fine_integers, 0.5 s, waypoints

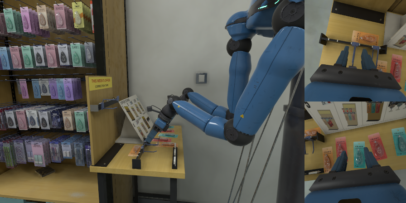R 445 -401 117, 57 0 -82, 0 -100 0, 52. L 527 -95 98, 57 0 -82, 0 -100 0, 40. Base. Camera 384 719 410, 15 -98 -14, -99 -15 -2
44547,-40116,11668,-29952,-26,-9447,5193,52739,-9529,9816,29970,3,9402,3999,0,0,0

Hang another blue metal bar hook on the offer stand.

44532,-40096,11691,-29951,-26,-9448,5194,53536,-9598,6465,30004,-22,9462,2498,1,3,1
